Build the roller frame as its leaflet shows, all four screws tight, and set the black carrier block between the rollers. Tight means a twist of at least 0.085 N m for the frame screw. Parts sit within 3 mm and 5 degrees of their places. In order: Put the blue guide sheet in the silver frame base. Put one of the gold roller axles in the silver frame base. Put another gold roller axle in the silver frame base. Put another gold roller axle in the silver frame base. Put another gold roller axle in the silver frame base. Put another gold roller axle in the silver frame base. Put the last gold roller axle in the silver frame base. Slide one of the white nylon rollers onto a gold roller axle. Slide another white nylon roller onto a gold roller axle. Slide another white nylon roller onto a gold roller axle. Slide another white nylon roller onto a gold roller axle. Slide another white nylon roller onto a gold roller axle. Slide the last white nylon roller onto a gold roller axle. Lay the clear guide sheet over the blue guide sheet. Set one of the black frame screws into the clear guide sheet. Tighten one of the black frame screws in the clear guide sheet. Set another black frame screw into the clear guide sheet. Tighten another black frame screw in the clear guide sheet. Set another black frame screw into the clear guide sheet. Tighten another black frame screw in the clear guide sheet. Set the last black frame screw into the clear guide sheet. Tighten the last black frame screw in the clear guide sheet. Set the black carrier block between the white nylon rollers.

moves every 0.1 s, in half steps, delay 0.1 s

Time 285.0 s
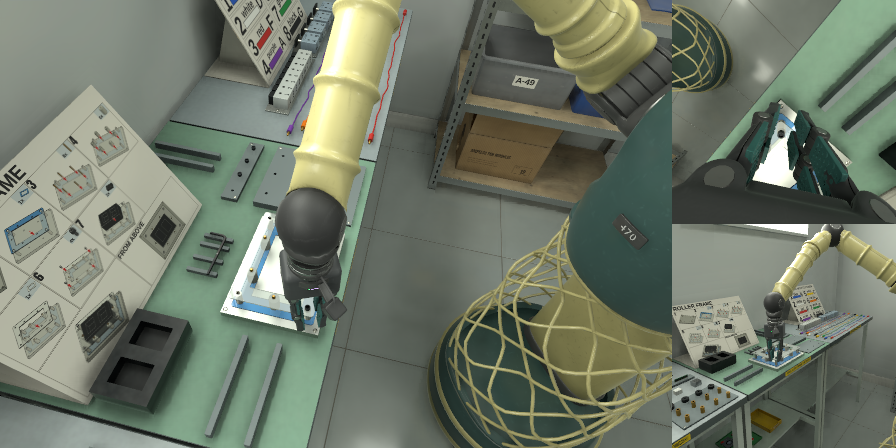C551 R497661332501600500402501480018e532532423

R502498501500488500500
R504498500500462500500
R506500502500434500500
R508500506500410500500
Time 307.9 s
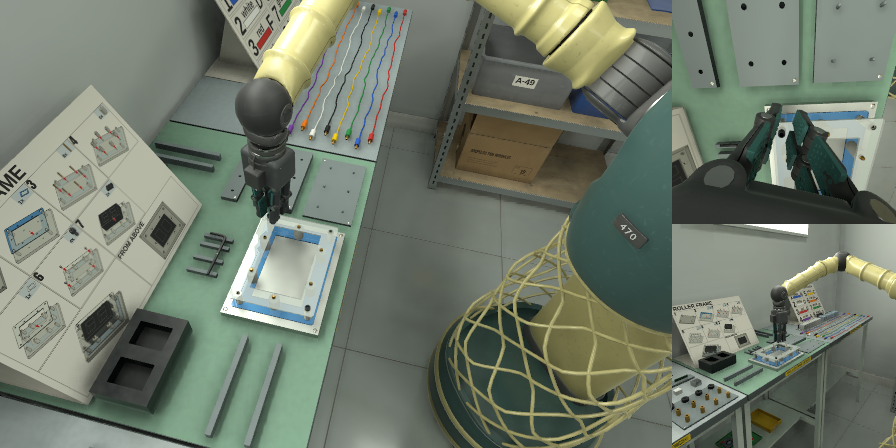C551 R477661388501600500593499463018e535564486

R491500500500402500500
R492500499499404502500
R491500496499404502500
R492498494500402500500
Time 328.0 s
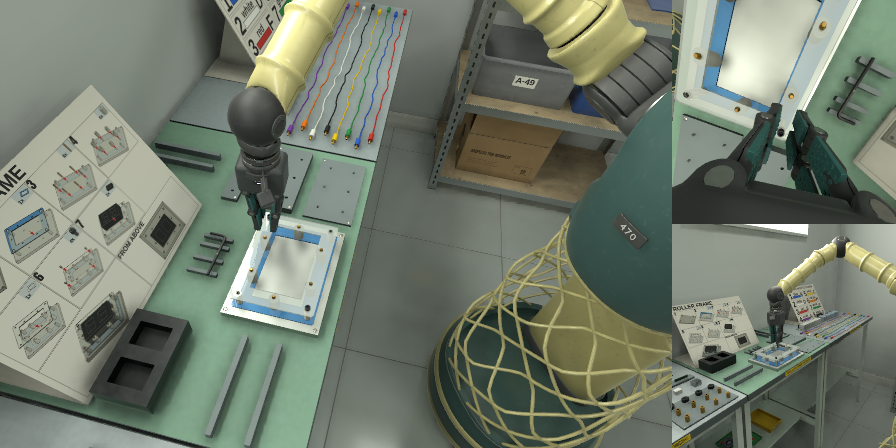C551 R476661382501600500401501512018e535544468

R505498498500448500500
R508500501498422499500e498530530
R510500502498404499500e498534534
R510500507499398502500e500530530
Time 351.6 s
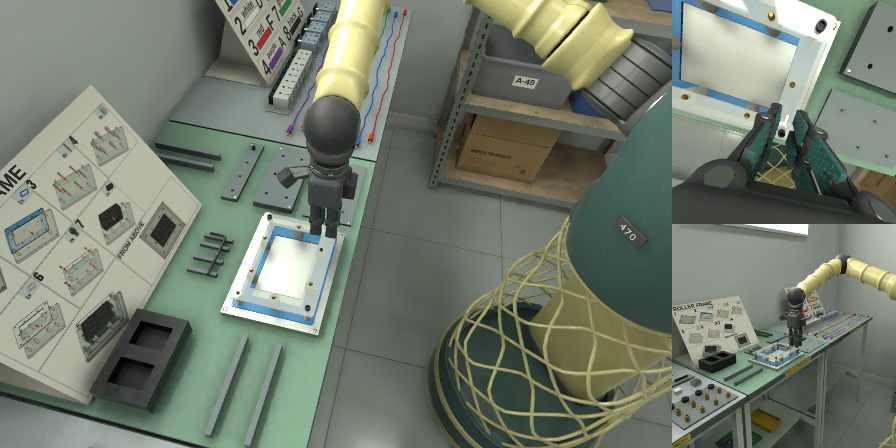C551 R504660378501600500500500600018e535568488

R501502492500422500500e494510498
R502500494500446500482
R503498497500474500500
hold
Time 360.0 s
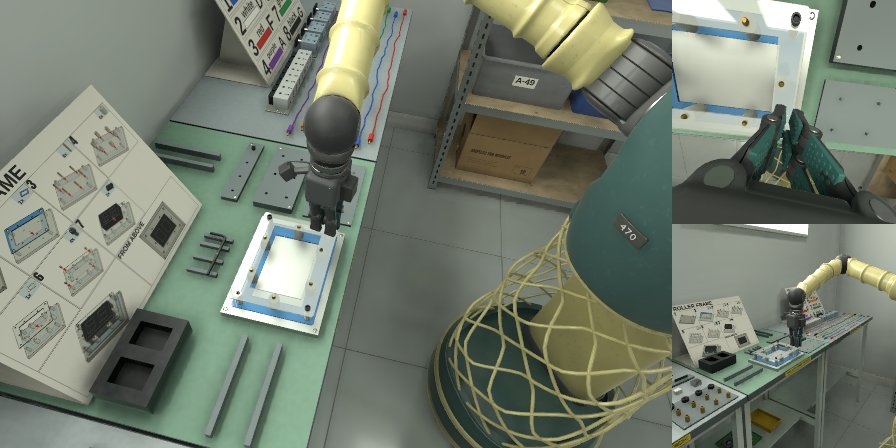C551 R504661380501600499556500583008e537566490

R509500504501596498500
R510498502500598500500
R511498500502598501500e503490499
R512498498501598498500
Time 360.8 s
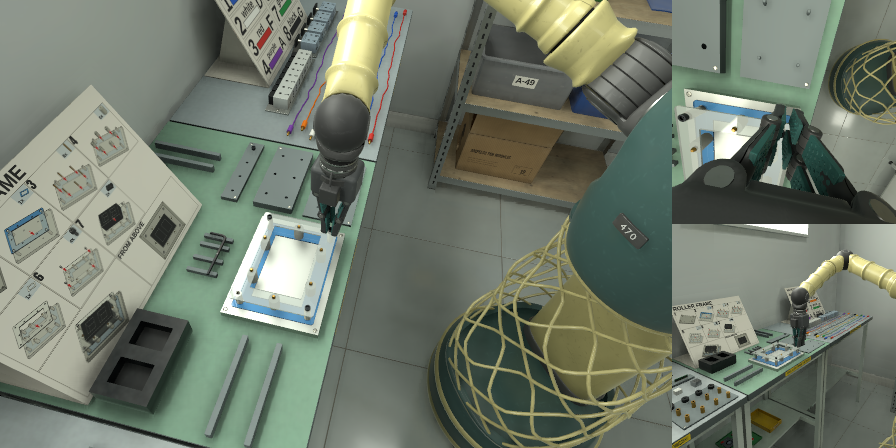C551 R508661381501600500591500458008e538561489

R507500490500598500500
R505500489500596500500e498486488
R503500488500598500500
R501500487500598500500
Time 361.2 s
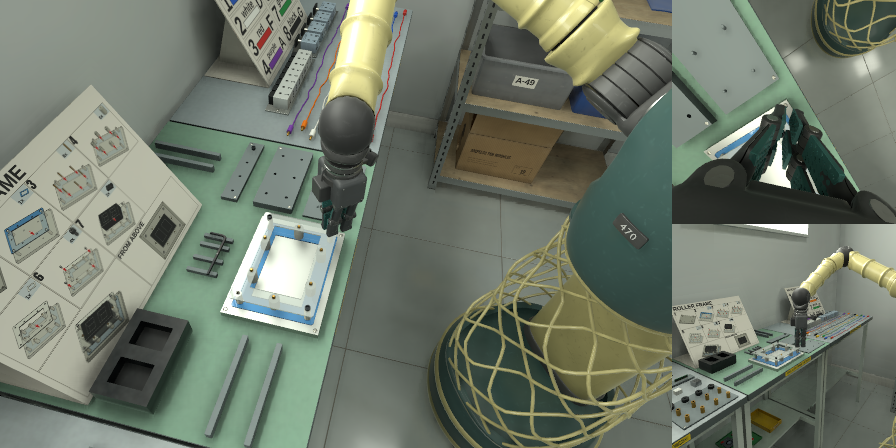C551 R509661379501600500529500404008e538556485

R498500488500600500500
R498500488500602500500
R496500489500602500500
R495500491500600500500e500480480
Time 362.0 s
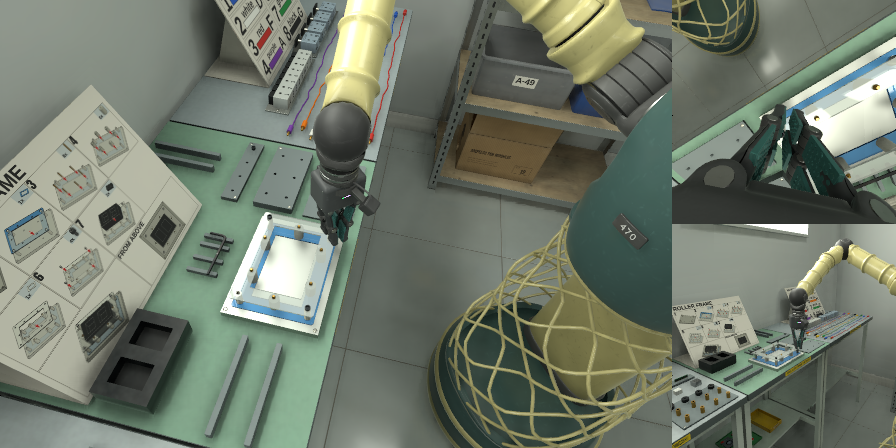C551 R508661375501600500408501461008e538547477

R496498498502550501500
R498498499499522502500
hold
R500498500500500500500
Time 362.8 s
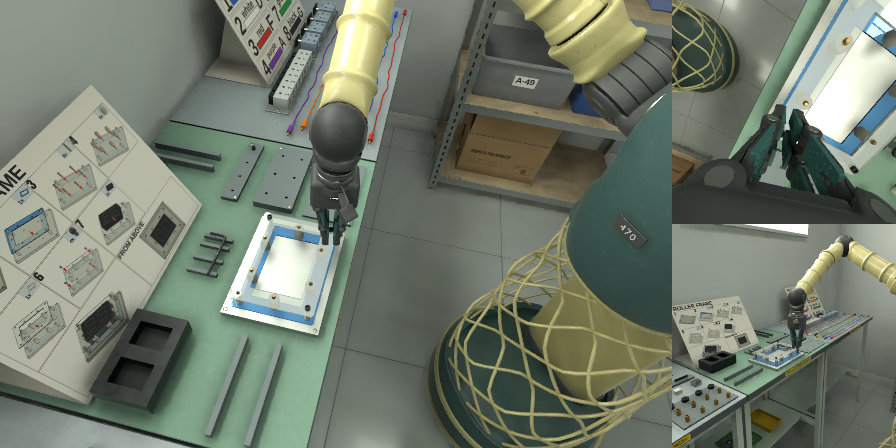C551 R506661375501600500400501501008e539543474

R500500500500500500500
hold
hold
hold
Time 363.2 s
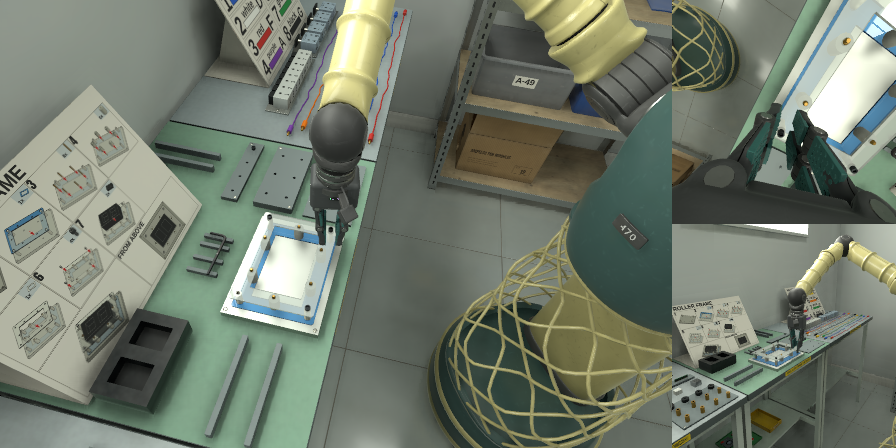C551 R506661375501600500400501500018e539543474

R503498499500486500500
R506498501500460500500
R508500501500434500500
R508500501500414500500
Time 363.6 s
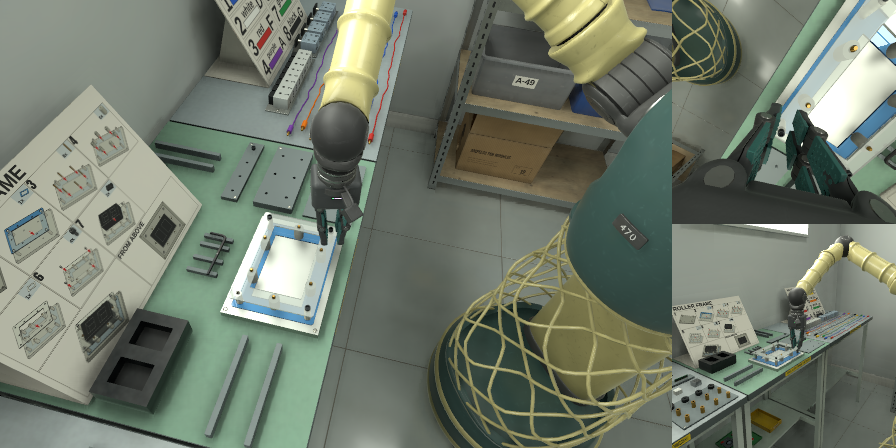C551 R507660375501600500402501479018e539545476

R509500504500402500500e497532527
R508500506500398500500
R508500508498398499500
R505500509498398499500
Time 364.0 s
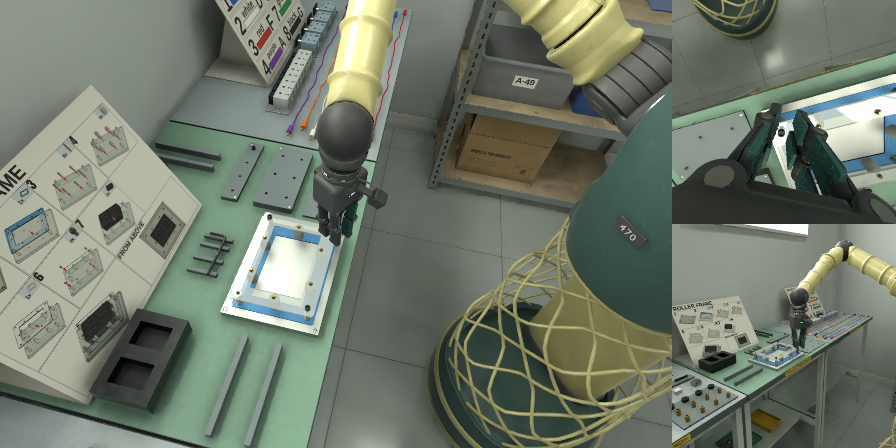C551 R509661376501600500443501418018e538551481

R503498508500400500500
R502500510500400500500
R500500509500402500500
R496500509500402500500e500526520
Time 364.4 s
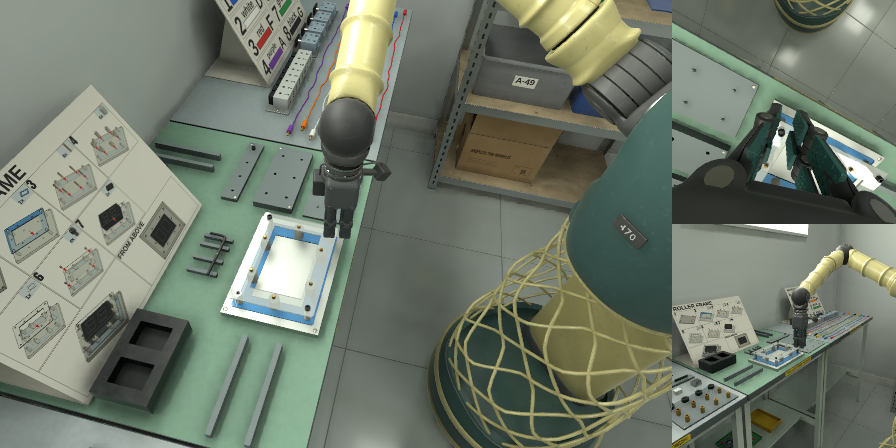C551 R509661378501600500507500400018e539555484

R494500508500402500500e499528522
R495500507498404499500
R493500506500404500500
R492500503500402500500
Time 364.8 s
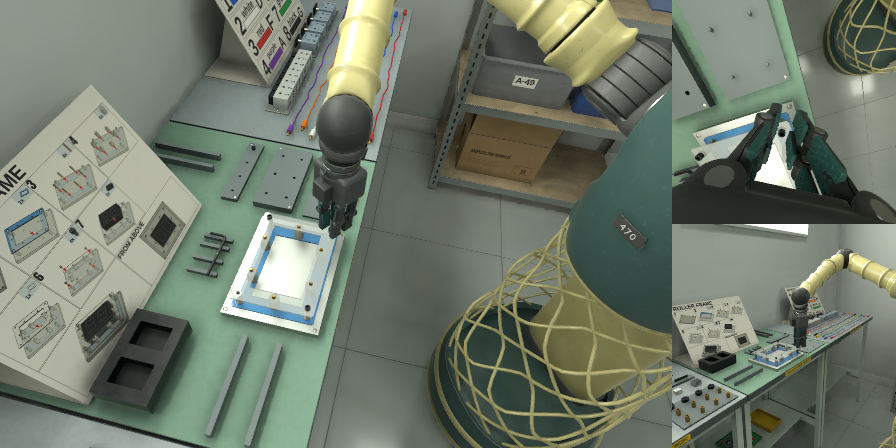C551 R508661380501600500579499439018e539561489

R493500501500402500500
R491500500500402500500
R490498498500402500500e496518505
R491500496500402500500
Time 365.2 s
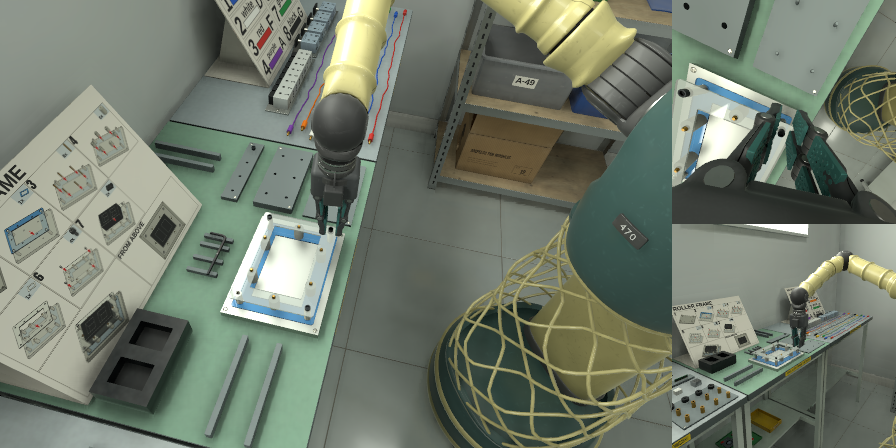C551 R506661381501600500599499510018e538564490

R491502496500404500500
R492500494500402500500
R495498491500402500500
R498498490498402499500
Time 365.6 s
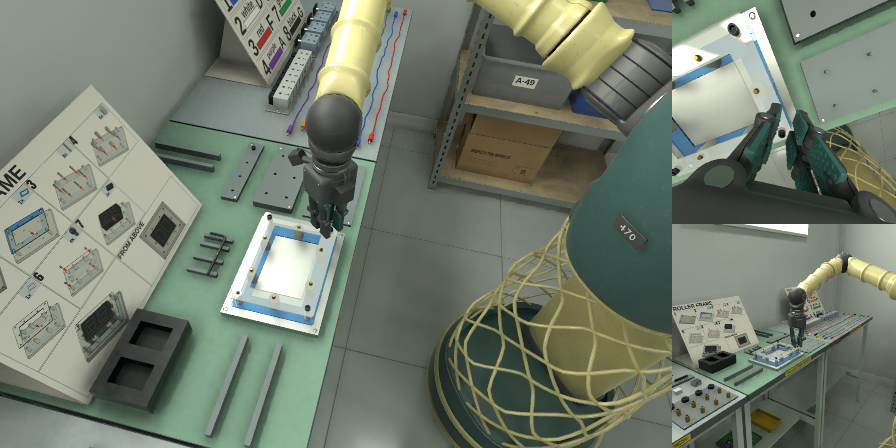C551 R504661380501600500566499575018e537566489

R498500490498398499500e494516499
R498500490500398500500e492518499
R500500489500398500500
R502500490500410500500
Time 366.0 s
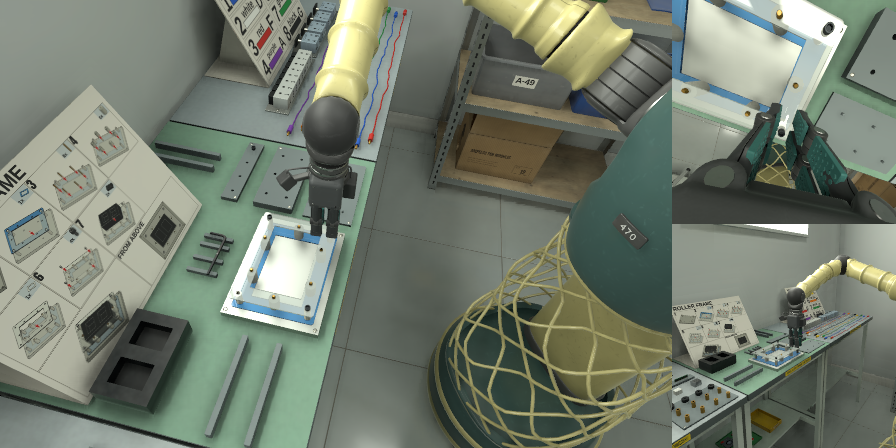C551 R504661378501600500494500600018e535569488

R501498492499428502482
R502500494499456502500
R501502498500482500500
hold
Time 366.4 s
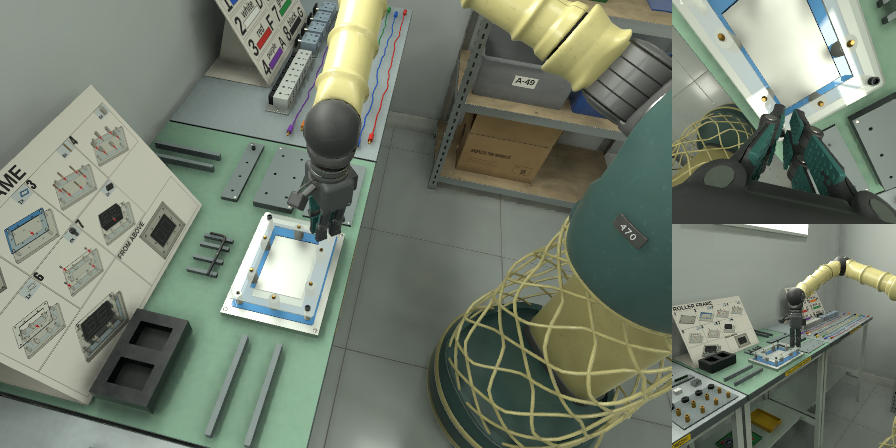C551 R504661376501600500451500587008e535570488

R500500500500502500500
R499500502500520500500
R498500504500546500500
R499500506500572500500
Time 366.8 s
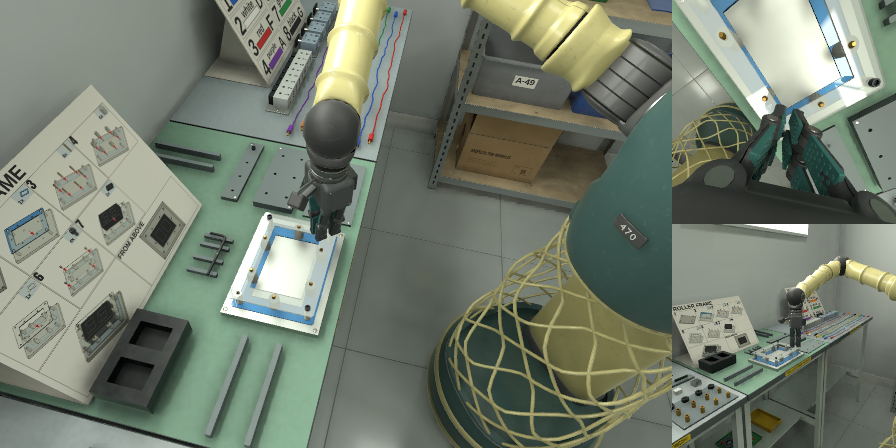C551 R504661376501600500455500589008e535570488

R500500509500590500500
R502500510502598501500e505494504
R505500509502602501500
R505500509501602498500
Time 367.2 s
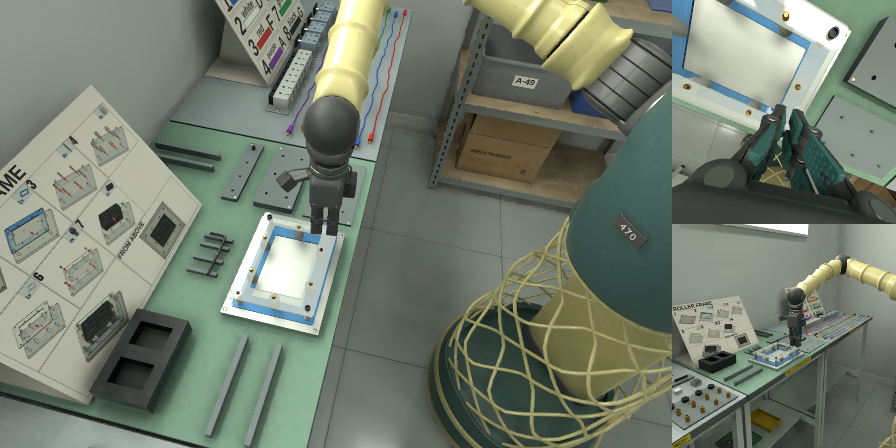C551 R504661379500600500527500596008e536567489

R508500508501600498500
R508500506500598500500
R509500504502598501500
R510500502501598498500e503492499
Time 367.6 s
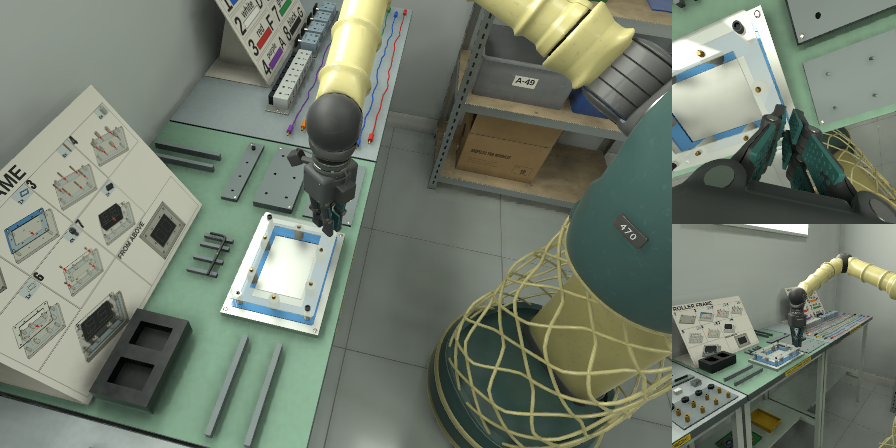C551 R505661381500600499587500550008e538564490

R511500500501596498500e503494499
R512500498500598500500
R511500496500598500500
R509500495501596498500
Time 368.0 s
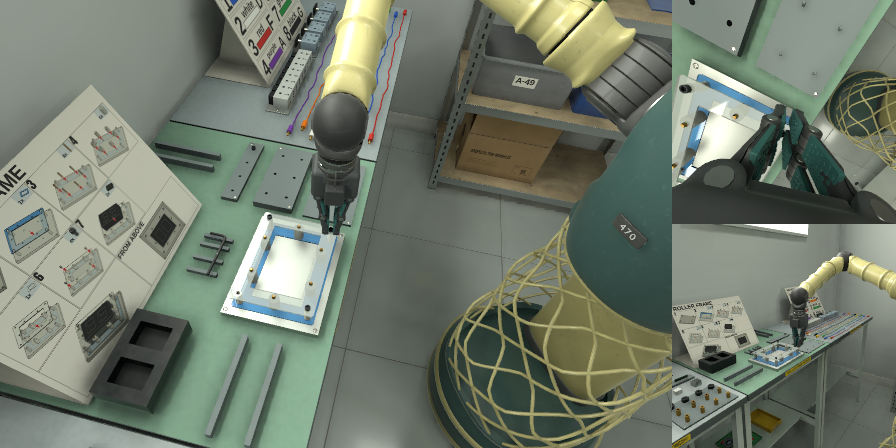C551 R507661381500600500597500477008e539562489

R509500493501596498500
R508500492500598500500e500486491
R507500490500598500500e498488488
R505500489500598500500
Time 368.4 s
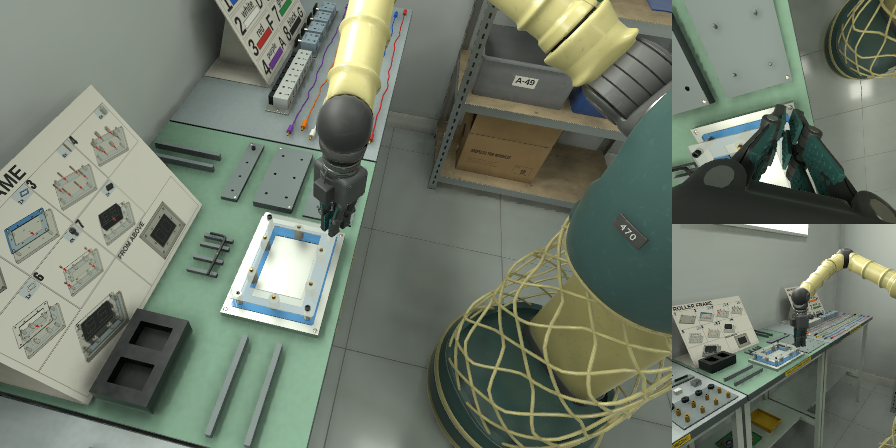C551 R509661380501600500563500422008e539559488

R503500488500598500500
R500500489500598500500
R498500488500600500500
R496500489500602500500e497480481
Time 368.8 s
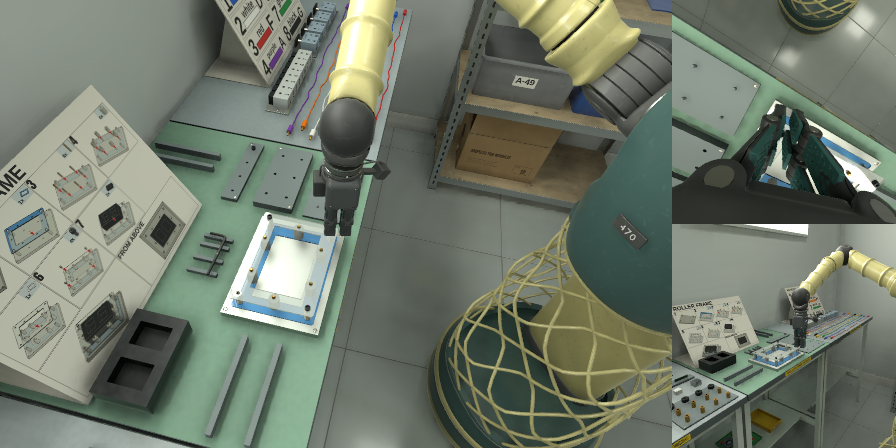C551 R509661377501600500483500401008e538553482

R495500491500602500500e498482480
R492500492502602501500e500478480
R492500494502602501500
R492500494502600501500
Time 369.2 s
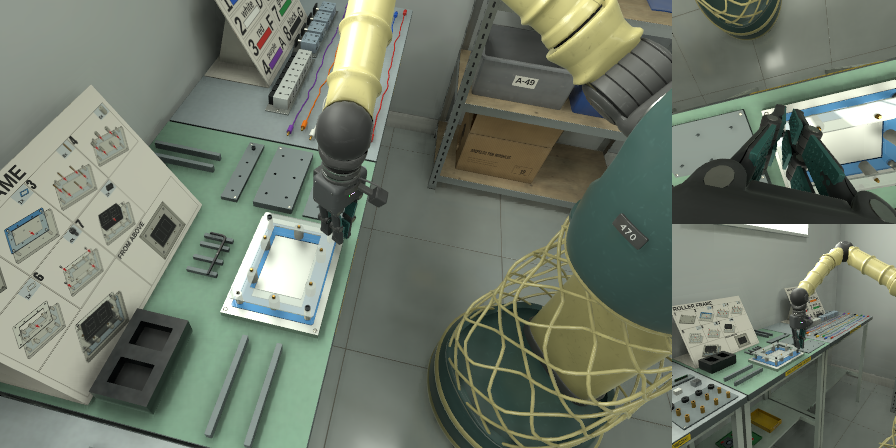C551 R508661375501600500424501435008e538550479

R493500497502586501500
R494500499502568501500
R497500501500540500500
R500500500
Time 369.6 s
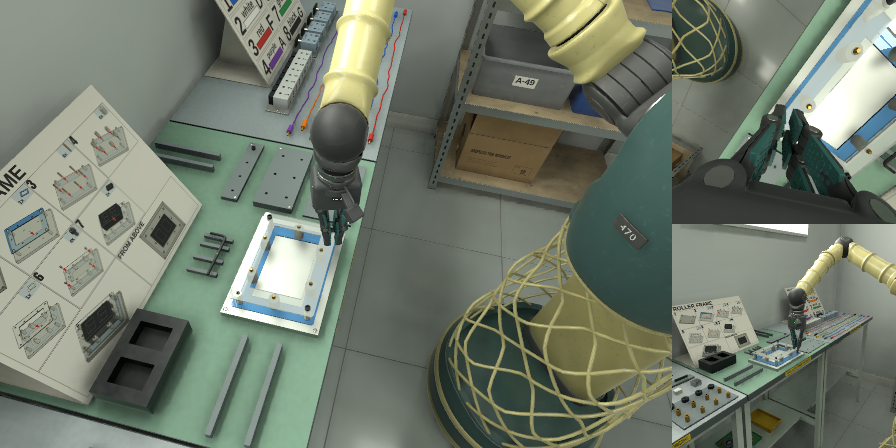C551 R506661375501600500400501498008e539544475

hold
hold
R502500501502500501515
R502500501502500501510
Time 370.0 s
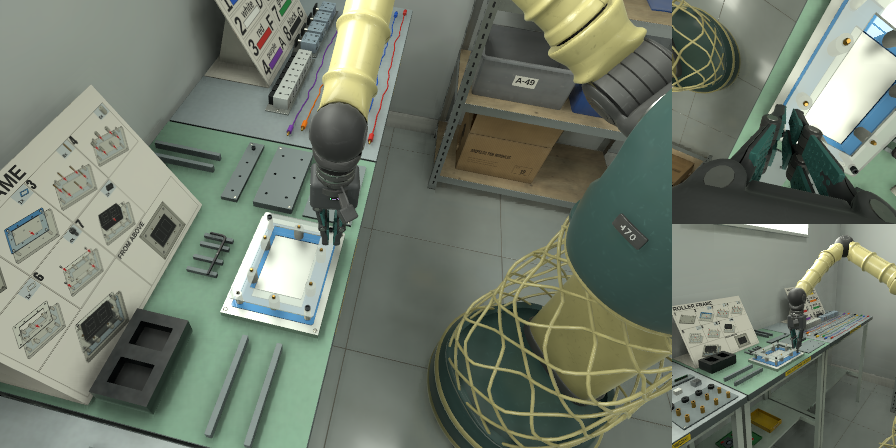C551 R506661375501600500400501501008e539543474

hold
hold
R501498498500488500500
R503498499498462499500
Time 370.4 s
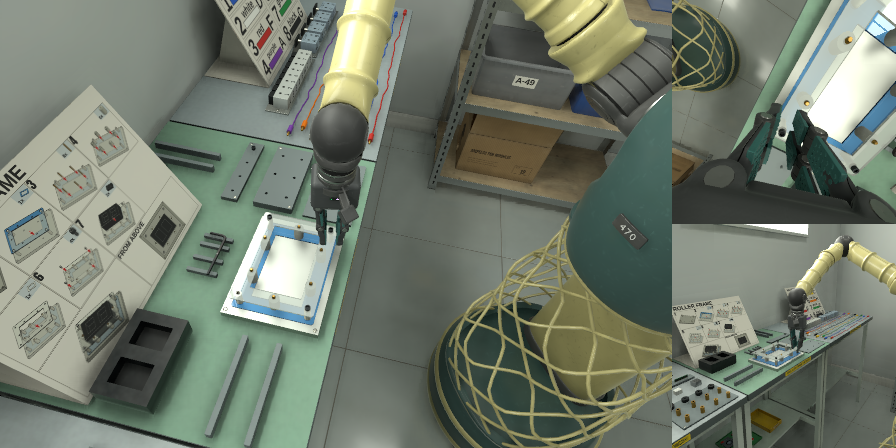C551 R507661375501600500400501499018e539543474

R506500501498436499500
R509500504500416500500e497528523
R509500504499404502500
R508500506499398502500
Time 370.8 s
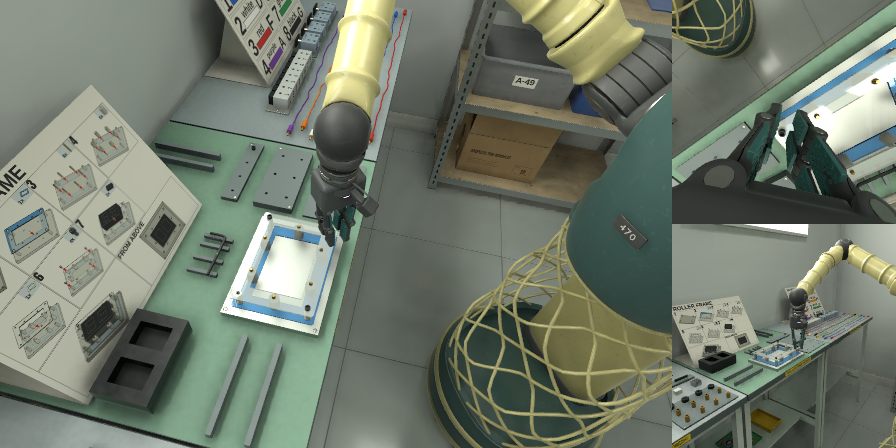C551 R508661375501600500414501448018e538547477

R508500506500398500500
R506500507500398500500
R503498508500398500500e500528524
R502500512500398500500
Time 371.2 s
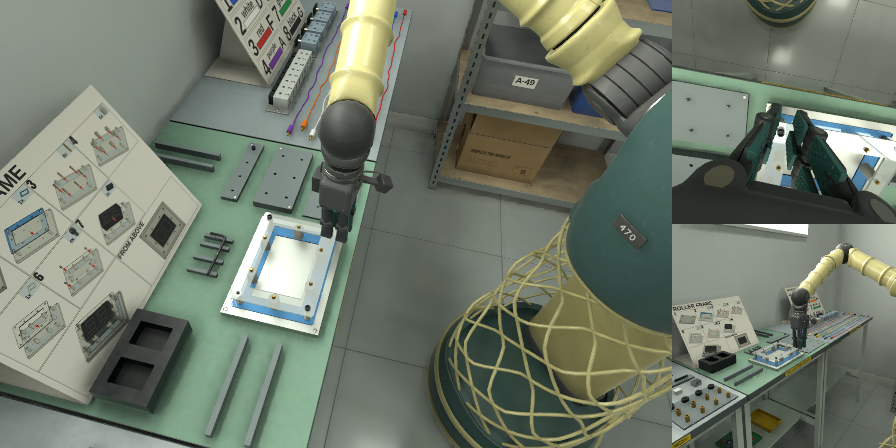C551 R509661377500600500476500403018e538552482

R500500511500400500500
R497500507500402500500
R496500505500404500500
R495500507501402498500
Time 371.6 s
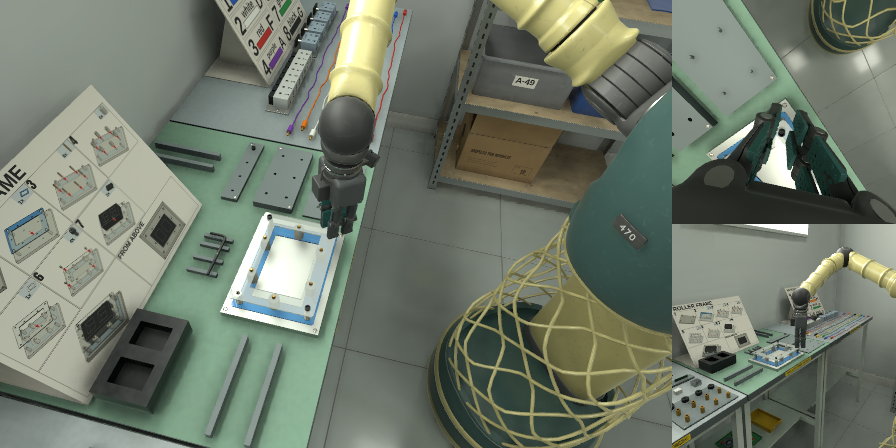C551 R509661379500600500550500413018e539557487

R494500508501402498500e498524514
R491500505498404499500
R490500502498402499500
R491500500500402500500
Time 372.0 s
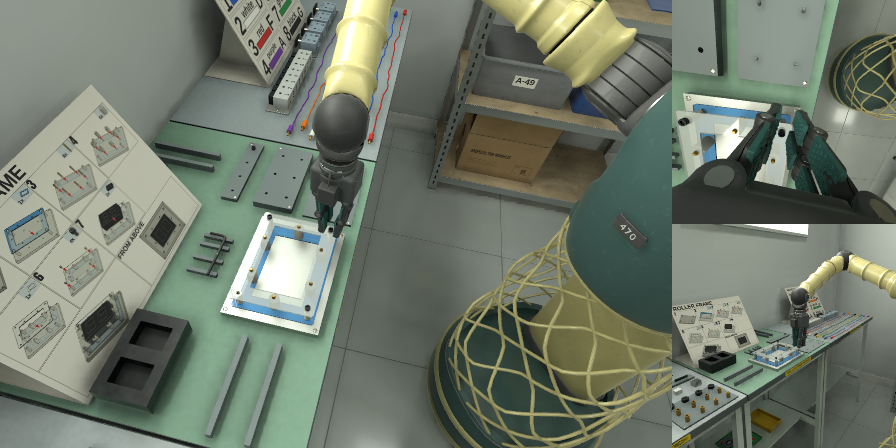C551 R507661381501600500598498480018e538563490

R492498499499404502500
R493500497499402502500
R491500496500402500500e494516499
R492500492500402500500e493516497
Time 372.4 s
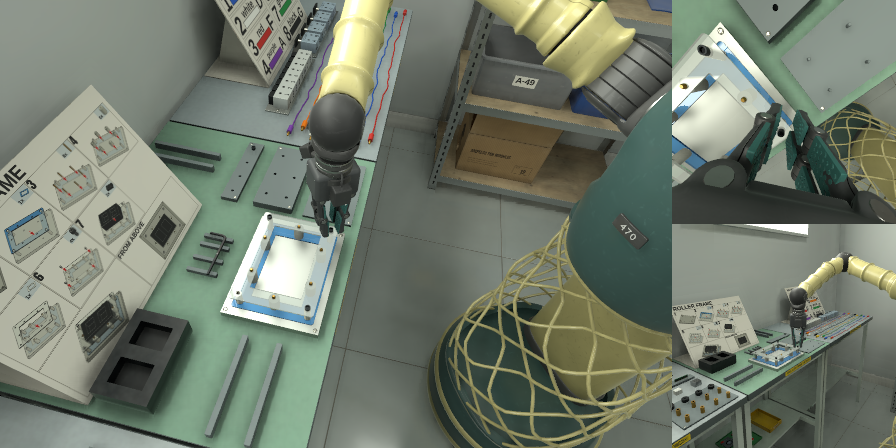C551 R505661381501600500590499545018e538564490

R493500491500404500500e493512497
R495500491500400500500e492514494
R498500490500398500500
R498500488500398500500
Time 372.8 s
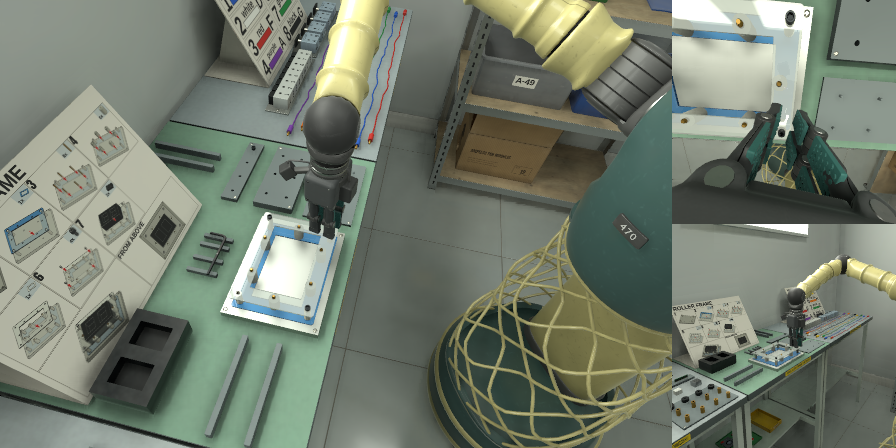C551 R504661378501600500525500597018e536568489

R500500489500400500500
R502500490500410500500
R501498492500426500482
R502498494500452500500
